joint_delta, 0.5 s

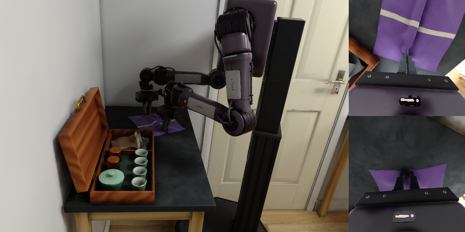R joints 12 -7 -13 78 -4 -94 62, 492 -76 14, -5 5 -100, -68 -74 0, 14. L joints -17 14 -27 115 -26 -79 26, 340 62 30, 21 -12 -97, -50 -87 0, 3. Torso joints 835. Base. Camera -9 1132 600, 25 -87 -41, -95 -30 6

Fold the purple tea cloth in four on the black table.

R498501500499500504499491 L500500500500500500500501 B500500500
